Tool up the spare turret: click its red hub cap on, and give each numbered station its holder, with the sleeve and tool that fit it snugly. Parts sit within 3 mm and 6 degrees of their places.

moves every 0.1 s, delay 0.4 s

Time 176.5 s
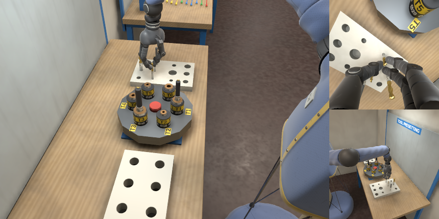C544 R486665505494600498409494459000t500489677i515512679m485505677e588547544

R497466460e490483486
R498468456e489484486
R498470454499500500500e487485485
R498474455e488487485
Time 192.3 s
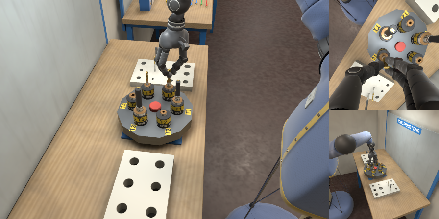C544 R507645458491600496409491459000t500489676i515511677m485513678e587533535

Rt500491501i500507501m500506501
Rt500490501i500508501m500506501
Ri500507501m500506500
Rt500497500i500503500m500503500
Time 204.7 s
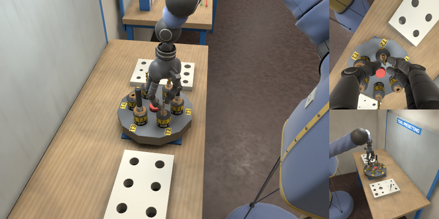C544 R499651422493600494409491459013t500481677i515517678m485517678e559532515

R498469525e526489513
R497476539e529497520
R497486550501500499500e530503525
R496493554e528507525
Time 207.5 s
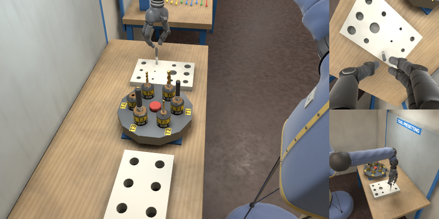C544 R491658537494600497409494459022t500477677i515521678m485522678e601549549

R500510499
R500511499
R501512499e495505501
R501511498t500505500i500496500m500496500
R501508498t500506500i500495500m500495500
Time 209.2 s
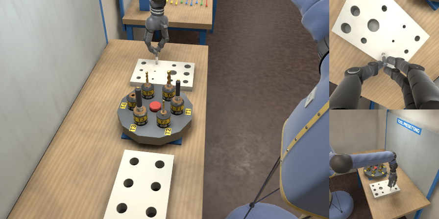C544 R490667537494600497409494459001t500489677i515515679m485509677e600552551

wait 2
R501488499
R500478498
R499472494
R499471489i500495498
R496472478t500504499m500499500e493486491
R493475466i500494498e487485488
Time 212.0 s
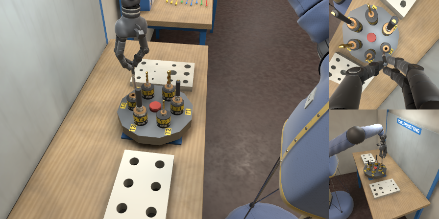C544 R470630449493600494409492459000t500489677i515515679m485507676e564527516

hold
hold
hold
R501500500
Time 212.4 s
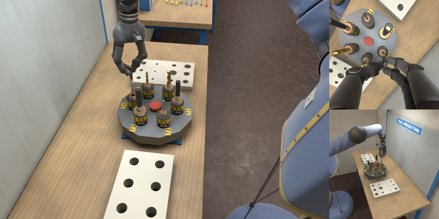C544 R469633446493600494409491459000t500489677i515515679m485507676e562529515

R501501501
R501502501
R500502500
R500502499
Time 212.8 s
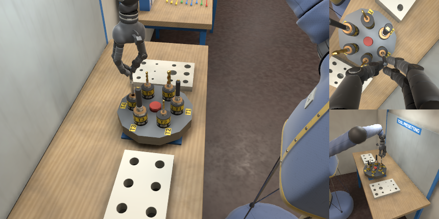C544 R469633446493600494409491459000t500489677i515515679m485507676e562529515

R501502498
R501502498
R501503498
R501503499
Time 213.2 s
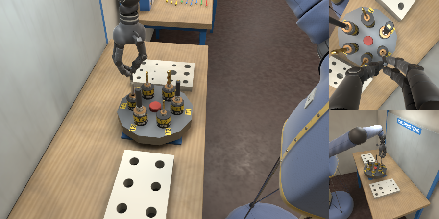C544 R469634447493600494409491459000t500489677i515515679m485507676e562530516

R501503499
hold
hold
hold
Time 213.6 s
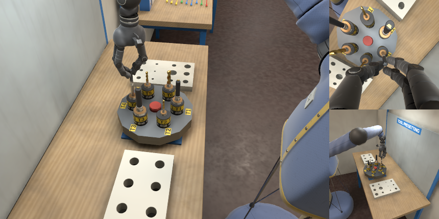C544 R469636447493600494409491459000t500489677i515515679m485507676e561531516

R500503497501500500500
R500507496502500500500
R500511496502500500500e493503496
R501513497502500500500
R501515498
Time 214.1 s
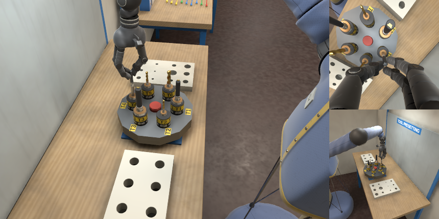C544 R469637447493600494409491459000t500489677i515515679m485507676e561531516

R501515498
R500511499
R501508499
R501505498
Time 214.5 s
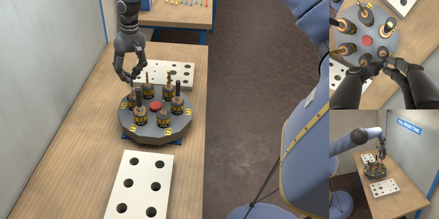C544 R469643446493600497409493459000t500489677i515515679m485507676e558533514

R501503498t500503499i500494498
Rt500501500i500498499
Rt500499500i500501500m500501500
Rt500498500i500502500m500503500
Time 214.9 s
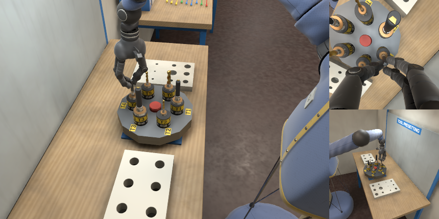C544 R469648446493600497409493459000t500489677i515515679m485507676e556536515

Rt500496500i500503500m500504500
Rt500495500i500504500m500505500
Rt500492500i500505500m500507501
Rt500495500i500501500m500507502
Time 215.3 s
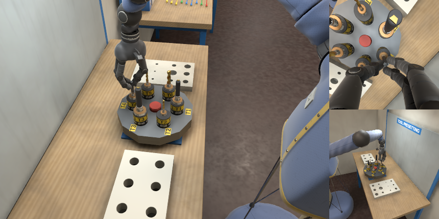C544 R469648446493600497409493459001t500488677i515516679m485508676e556536515

Ri500499499
Rm500503501
hold
hold
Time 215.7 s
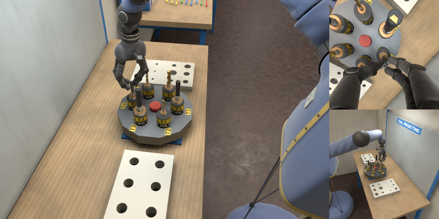C544 R469648446493600497409493459013t500481677i515520679m485514677e556536515

R501489499t500497500i500503500m500504500
R501477499t500496500m500504500e506488497
R501462498t500488500i500511500m500512500e510480494
R502451498t500481500i500518500m500519500e512476492
R506447498t500478500i500523500m500523500e515476494
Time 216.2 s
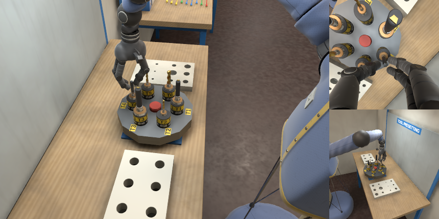C544 R469648446493600497409493459016t500480677i515519678m485518678e557535515

R512448497e517477495
R522453496e521479500
R532458494e526478502
R540466493i500501500m500501500e535471500
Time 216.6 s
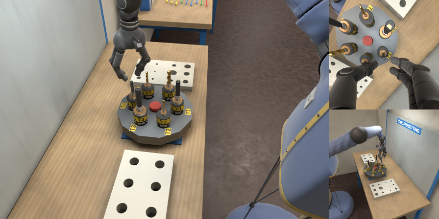C544 R470632446493600497409492459046t500465677i515533678m485533678e563525513

R546474492e538471500
R550480491e542471500
R549485491e539479504
R538490493500500499500
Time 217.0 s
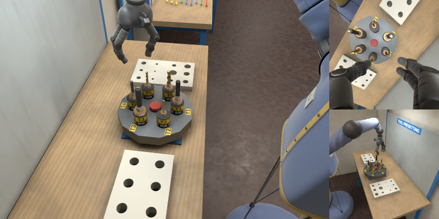C544 R480613445492600497409492459069t500454677i515545678m485545678e575514513

R523495496
R511499497
hold
R501499498
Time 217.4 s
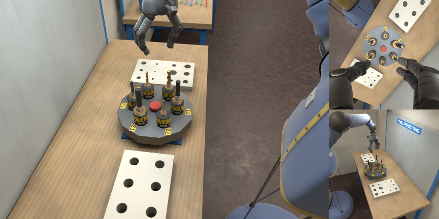C544 R500606441492600497409492459070t500453677i515545678m485545678e591505514

hold
hold
hold
hold
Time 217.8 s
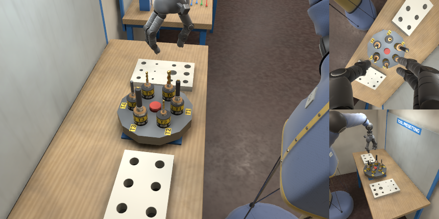C544 R504605441493600497409492459070t500453677i515545678m485545678e592505515

hold
hold
hold
hold
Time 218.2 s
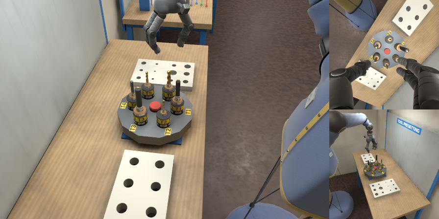C544 R504605441493600497409492459070t500453677i515545678m485545678e592505515

hold
hold
hold
hold
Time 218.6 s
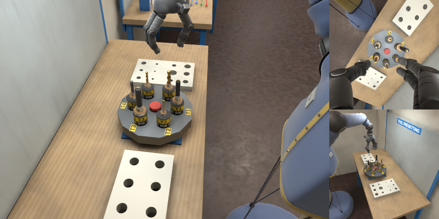C544 R504605441493600497409493459070t500453677i515545678m485545678e592505515

hold
hold
hold
hold
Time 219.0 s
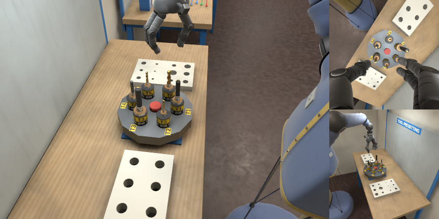C544 R504605441493600497409493459070t500453677i515545678m485545678e592505515

done
